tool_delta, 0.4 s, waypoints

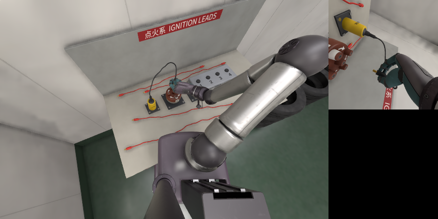R 62 605 476, -36 24 90, -93 -10 -34, 10, tips 16 32 124, 24 58 126, 7 57 125, -10 43 56, -22 42 51. Base. Camera 837, 0 90 43, 100 0 0

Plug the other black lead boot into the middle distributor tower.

R554485517473495494490t502518494i498490496m499493497r500499500l500500500 B500500500
